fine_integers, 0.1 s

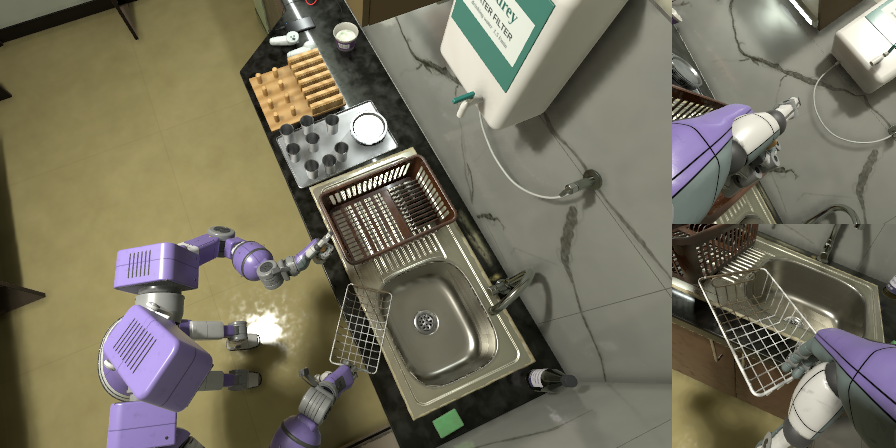R 497 -107 965, -26 19 -95, 93 30 -20, 82, tips 15 -2 125, 21 95 126, 4 95 125, -12 96 121. L 555 211 1120, 93 -35 5, -35 -94 -5, 0, tips 67 -94 80, 22 -39 60, 5 -38 52, -12 -36 49. Base. Camera 537 -127 2293, 1 35 -94, 100 -9 -2
49678,-10717,96487,-16835,-22533,119,8157,1493,-158,12462,2127,9510,12558,400,9490,12527,-1235,9585,12145,55499,21060,112011,19756,-4054,21043,0,6734,-9385,7950,2209,-3888,5978,519,-3789,5240,-1182,-3641,4876,0,0,0

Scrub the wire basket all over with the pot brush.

49467,-10980,96220,-18291,-20590,-21,8141,1499,-148,12465,2123,9529,12555,404,9509,12527,-1226,9541,12137,55491,21052,112033,19766,-4058,21037,0,6417,-9568,7957,2227,-4260,5687,506,-4225,5316,-1233,-3832,4694,-1,6,3
